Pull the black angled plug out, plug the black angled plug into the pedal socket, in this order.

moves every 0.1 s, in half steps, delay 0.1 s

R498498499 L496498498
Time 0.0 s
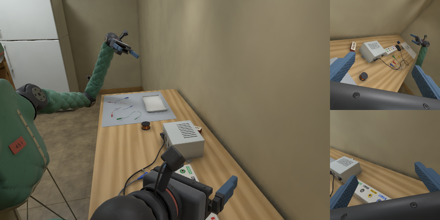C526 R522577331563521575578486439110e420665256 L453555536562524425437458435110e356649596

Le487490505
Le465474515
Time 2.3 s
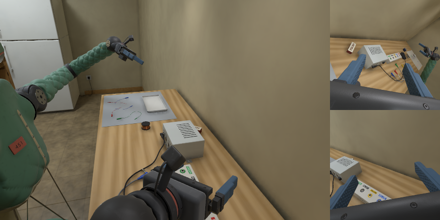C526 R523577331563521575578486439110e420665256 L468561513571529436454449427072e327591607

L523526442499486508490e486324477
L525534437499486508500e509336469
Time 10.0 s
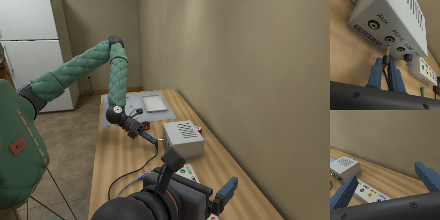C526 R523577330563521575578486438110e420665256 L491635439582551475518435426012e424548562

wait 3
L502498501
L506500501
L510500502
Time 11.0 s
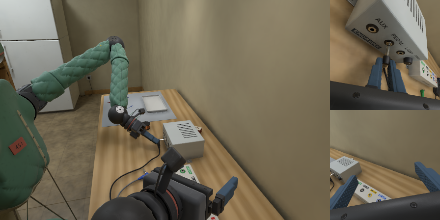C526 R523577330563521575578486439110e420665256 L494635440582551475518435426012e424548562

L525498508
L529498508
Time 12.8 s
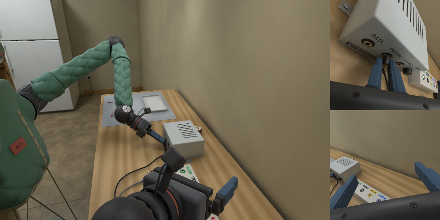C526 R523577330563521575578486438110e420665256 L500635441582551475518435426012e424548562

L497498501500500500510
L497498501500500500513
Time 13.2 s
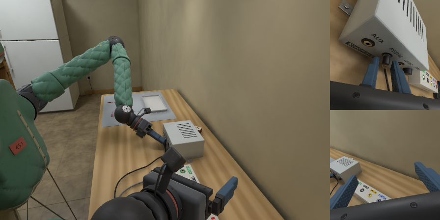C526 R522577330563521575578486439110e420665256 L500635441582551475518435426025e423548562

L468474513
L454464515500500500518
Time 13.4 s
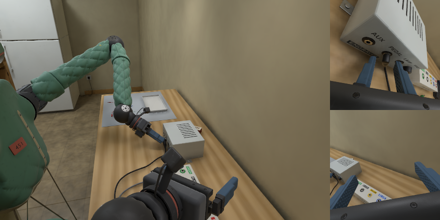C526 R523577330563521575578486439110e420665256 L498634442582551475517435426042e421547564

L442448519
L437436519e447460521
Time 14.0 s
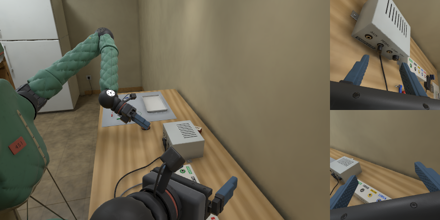C526 R522577330563521575578486439110e420665256 L481616447582551475517435426060e403535571

L489480506
L495492502
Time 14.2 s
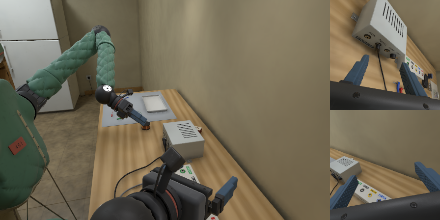C526 R523577330563521575578486438110e420665256 L479613447582551475517436426060e401534572

hold
hold
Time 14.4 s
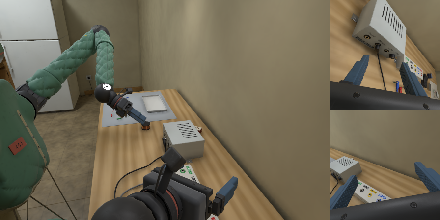C526 R523577330563521575578486439110e420665256 L479613447582551475518436426060e401534572

hold
hold
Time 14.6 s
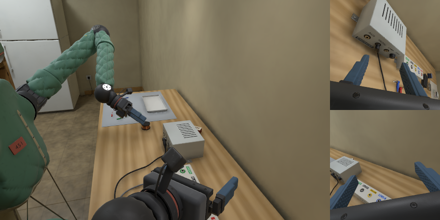C526 R523577330563521575578486439110e420665256 L479613447582551475518436426060e401534572

hold
hold
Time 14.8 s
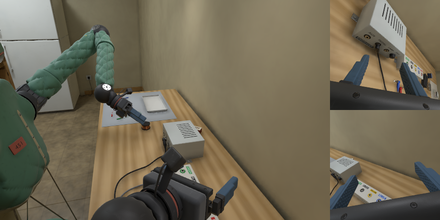C526 R523577330563521575578486439110e420665256 L479613447582551475518436426060e401534572

hold
hold
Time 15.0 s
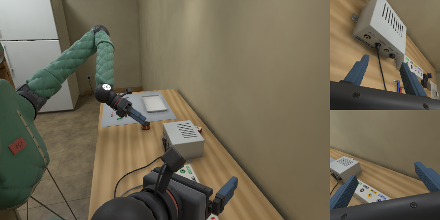C526 R523577330563521575578486439110e420665256 L479613447582551475518436426060e401534572

hold
hold
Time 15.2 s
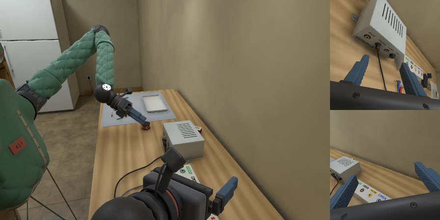C526 R523577330563521575578486439110e420665256 L479613447582551475518436426060e401534572

hold
hold
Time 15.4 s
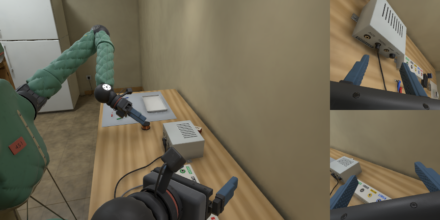C526 R523577330563521575578486439110e420665256 L479613447582551475518436426060e401534572

hold
R497492501 L499494502
R497484501e505490504 L499484502e508490497
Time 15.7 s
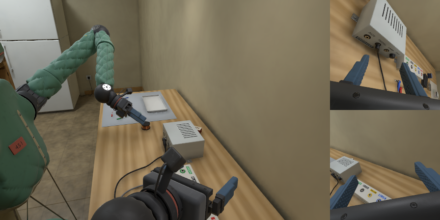C526 R523577330563521575578486439110e420665256 L479613447582551475518436426060e401534572

R497472501e502478505 L497474501e508478497
R497462503e502468505 L495464502e510468498
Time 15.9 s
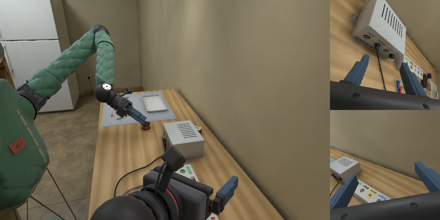C526 R523575330563521575578486439110e420662256 L479611447582551475518436426060e401531572

R497454503e503460503 L497456503e508462497
R497446503e507452503 L499446502e503454497
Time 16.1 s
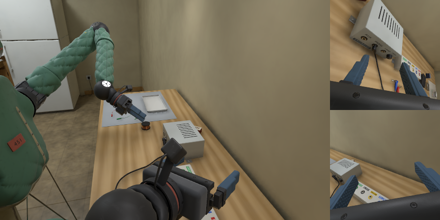C526 R523571330563521575578486439110e420658256 L478607447582551475518436426060e400527572

R497444501e508452501 L497444501e502454496
R497450501e507458503 L497452501e503460497
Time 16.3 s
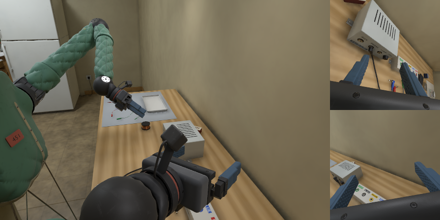C526 R523565330563521575578486439110e420652256 L479601447582551475518436426060e400521572

R497454501e507460505 L497456501e505462498
R497454501e505460504 L499454502e508462497
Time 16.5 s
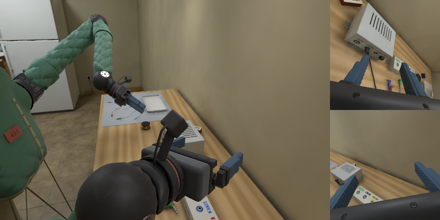C526 R523560330563521575578486439110e421648256 L479597447582551475518436426060e400517572

R497452501e505458504 L497454503e507460499
R497456503e502460505 L497458503e510462498
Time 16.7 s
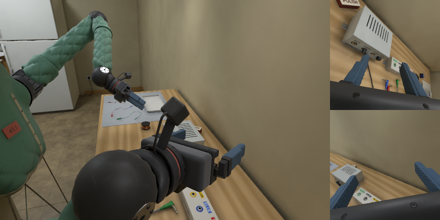C526 R523556330563521575578486439110e421643256 L479592447582551475518436426060e399512572

R497452503e505458504 L497454501e508460497
R497454503e505460504 L497454501e508460497
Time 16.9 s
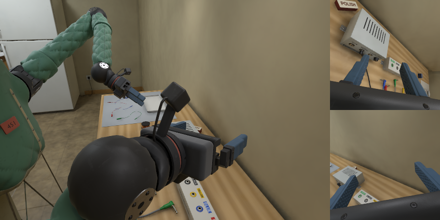C526 R523551330563521575578486439110e421638256 L479587447582551475518436426060e400507572

R497456501e505462504 L497456501e508462497
R497454501e505460504 L497456501e508462497
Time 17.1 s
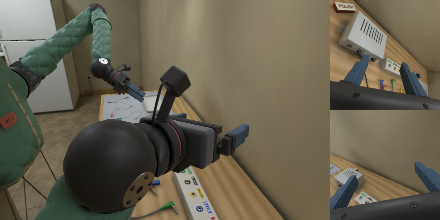C526 R523547330563521575578486439110e421634256 L479583447582551475518436426060e400503572

R497454501e505460504 L499456502e508462497
R497456503e504462506 L497458503e510464498
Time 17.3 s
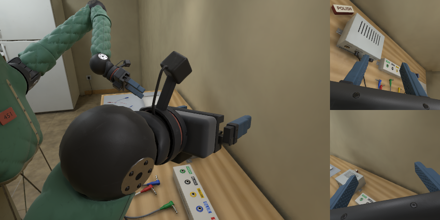C526 R523542330563521575578486439110e421629256 L479578447582551475518436426060e400498572

R497456503e504460506 L497456503e508462497
R497452503e505458504 L497452503e508460497
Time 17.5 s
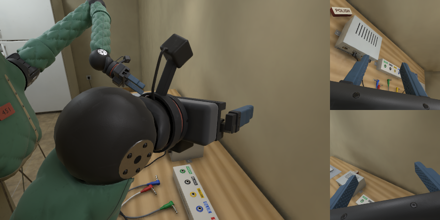C526 R523538330563521575578486439110e421625256 L479574447582551475518436426060e400494572

R497454503e503460503 L497456501e510462498
R497456501e502462505 L497458501e512462497
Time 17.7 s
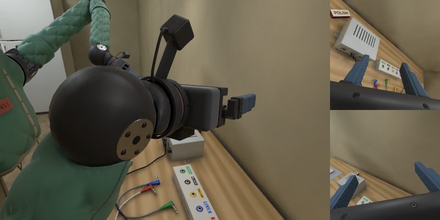C526 R523533330563521575578486439110e420620256 L479569447582551475518436426060e400489572

R497466501e499466506 L497466501e517466496
R497476501e499478506 L497476503e514478497
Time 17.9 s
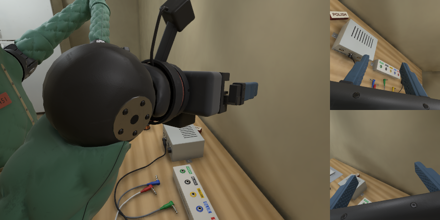C526 R523529330563521575578486438110e420616256 L479565447582551475518436426060e400485572

R497486503 L497488503
hold
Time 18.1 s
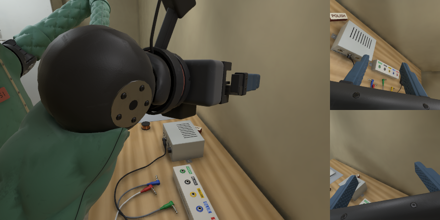C526 R523527330563521575578486438110e419615256 L478563447582551475518436425060e401484572

hold
hold
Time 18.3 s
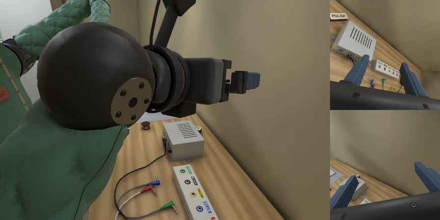C526 R523527330563521575578486439110e420615256 L479563447582551475518436426060e401484572

L497496501
R497496503500500500486
R493508510499502502500
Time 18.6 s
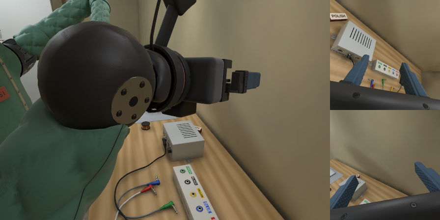C526 R523527330563521575578486438110e420615256 L479563447582551475518436426060e401484572

R489520521498504504472
R481536533495506507500
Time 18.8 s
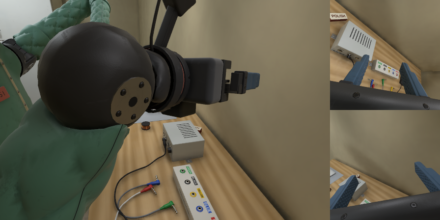C526 R522529331564522574577486438096e418616256 L479563447582551475518436426060e401484572

R477552544493508510483
R471566553494510513500
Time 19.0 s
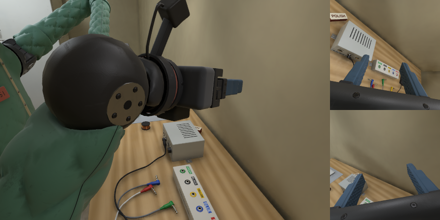C526 R520533335565525572576487436072e416617255 L479563447582551475518436426060e401484572

R469574556494512515486e481526505
R470580559492514514500e485526509
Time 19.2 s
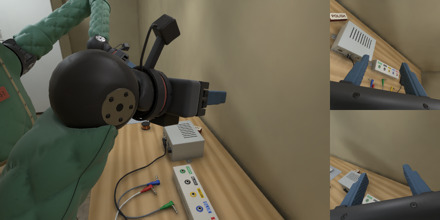C526 R518541341566530569574490433058e413620255 L479563447582551475518436426060e401484572

R471580557492512514486e486524512
R470580555494512515500e488524512
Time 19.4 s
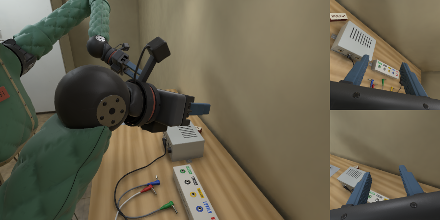C526 R515551347568536564571492430044e411622256 L479563447582551475518436426060e401484572

R470582555494512515486e493526517
R469586556493512517500e498530521
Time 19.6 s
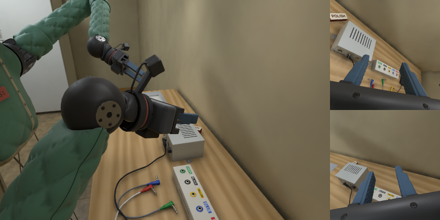C526 R512560353569541560568494427030e409625257 L479563447582551475518436426060e401484572

R471582553491512516500e500528526
R472584551491512516500
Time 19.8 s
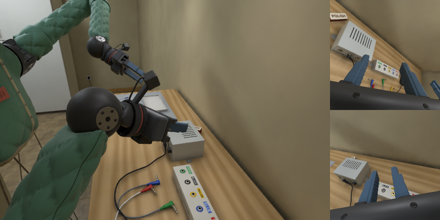C526 R509569358569546556565496424026e409628259 L479563447582551475518436426060e401484572

R471586553492512514500
R472586551494512515500
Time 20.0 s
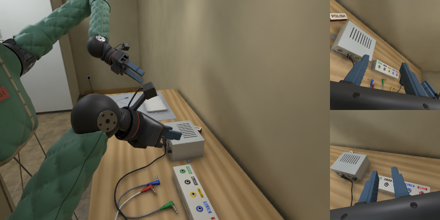C526 R506578364569552551561497421026e408632262 L479563447582551475518436426060e401484572

R472586549494512515500
R473586547491512516500
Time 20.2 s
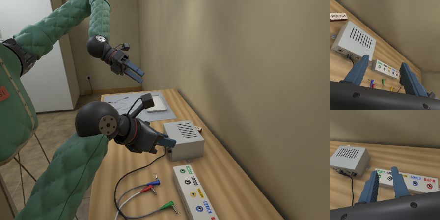C526 R503588369568556547558498418026e407636265 L479563447582551475518436426060e401484572

R473586547491512516500
R474588545494514515500
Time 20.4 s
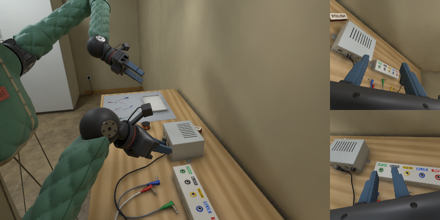C526 R501597374567562542554499416026e407640269 L479563447582551475518436426060e401484572

R472592545494514515500
R474586541492512514500
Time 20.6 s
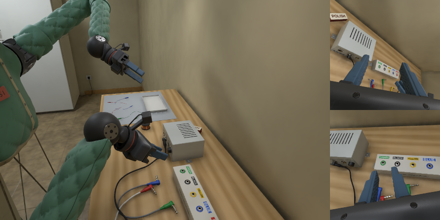C526 R498608379565566537549500413026e405644274 L479563448582551475518436426060e401484572

R477584538492510514500
R481574529495508511500
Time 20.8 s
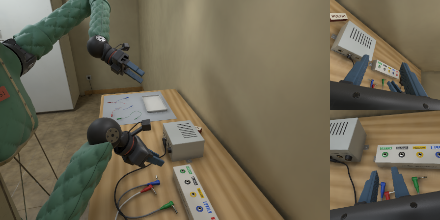C526 R496617383563570532546500411026e404648278 L479563448582551475518436426060e401484572

R484562522497506507500
R489548515498504506500
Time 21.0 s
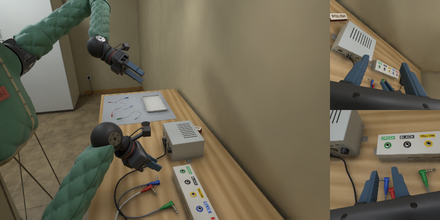C526 R494625386562573530543500410026e402651280 L479563448582551475518435426060e401484572

R494536508
R497518503
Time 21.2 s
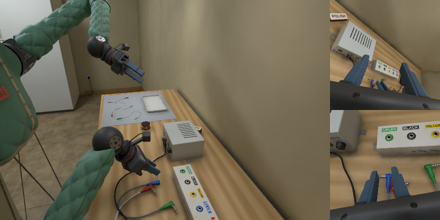C526 R494630388561574528542500409026e401652281 L479563448582551475518435426060e401484572

hold
hold
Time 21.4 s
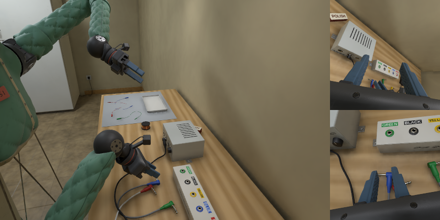C526 R493632388561574528542500409026e400652281 L479563448582551475518435426060e401484572

hold
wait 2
R496494498
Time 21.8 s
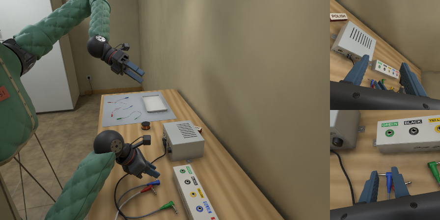C526 R493632388561574528542500409026e400652281 L479563448582551475518435426060e401484572

hold
hold
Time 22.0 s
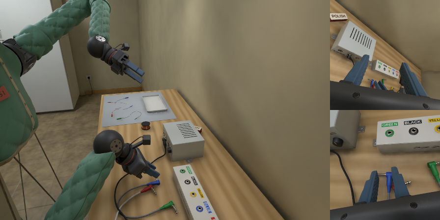C526 R493631388561574528542500409026e400652280 L479563448582551475518435426060e401484572

hold
R498522499
R500544500
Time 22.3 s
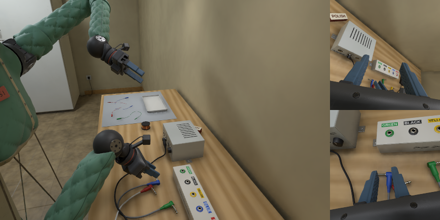C526 R493632388561574528542500409026e399653280 L479563448582551475518435426060e401484572

R498548499
R499536497
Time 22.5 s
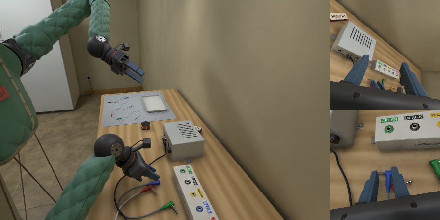C526 R493638388560574528542500409026e396654280 L479563448582551475518435426060e401484572

R498526499
R498516499
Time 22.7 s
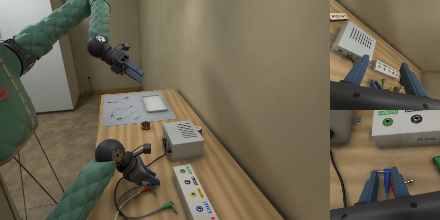C526 R493641388561574528542500409026e394654279 L479563448582551475518435426060e401484572

R498506499
hold
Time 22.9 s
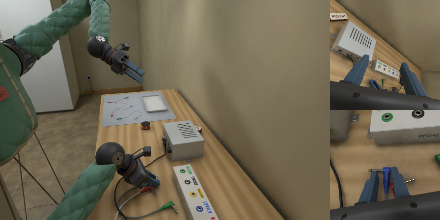C526 R493643388561574528542500409026e393654279 L479563448582551475518435426060e401484572

hold
R498498499501500498474
